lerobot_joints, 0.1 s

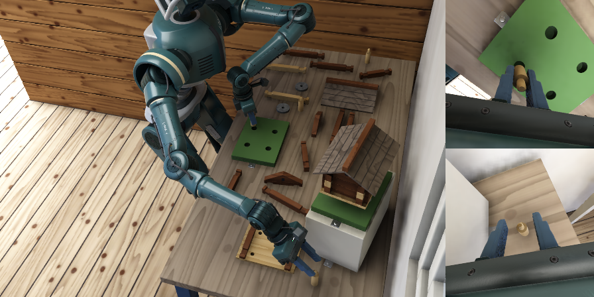R joints 56 45 -37 48 -115 48 -15, 689 -501 98, 71 2 -70, 3 -100 1, 40. L joints 97 2 -112 123 -100 80 -18, 261 0 70, 16 14 -98, 63 -78 -1, 19. Torso joints 381. Base. Camera 924 -1248 1359, -38 59 -71, 88 47 -8
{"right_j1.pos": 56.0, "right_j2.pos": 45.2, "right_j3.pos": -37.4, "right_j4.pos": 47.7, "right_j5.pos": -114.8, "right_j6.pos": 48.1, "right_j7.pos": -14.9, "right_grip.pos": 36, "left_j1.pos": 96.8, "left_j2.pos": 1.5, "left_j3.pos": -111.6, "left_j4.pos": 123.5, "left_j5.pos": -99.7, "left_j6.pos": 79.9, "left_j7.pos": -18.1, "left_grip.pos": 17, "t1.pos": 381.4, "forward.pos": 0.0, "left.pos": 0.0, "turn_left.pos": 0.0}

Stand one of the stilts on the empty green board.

{"right_j1.pos": 54.1, "right_j2.pos": 43.3, "right_j3.pos": -37.3, "right_j4.pos": 44.3, "right_j5.pos": -113.5, "right_j6.pos": 44.6, "right_j7.pos": -17.6, "right_grip.pos": 36, "left_j1.pos": 95.3, "left_j2.pos": 1.0, "left_j3.pos": -114.0, "left_j4.pos": 122.6, "left_j5.pos": -102.5, "left_j6.pos": 79.0, "left_j7.pos": -17.5, "left_grip.pos": 0, "t1.pos": 381.4, "forward.pos": 0.1, "left.pos": 0.0, "turn_left.pos": 0.0}
